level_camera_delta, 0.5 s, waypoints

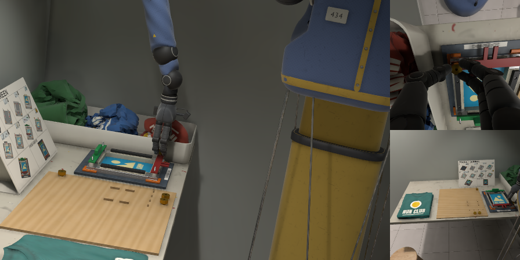R -15 728 2180, 0 100 0, -21 0 -98, 13, tips 0 -19 176, 15 18 178, -15 17 178. Camera 803, 4 28 96, 99 -15 0

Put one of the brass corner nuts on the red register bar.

R504499499500611500487t500510496i500490496m500493497
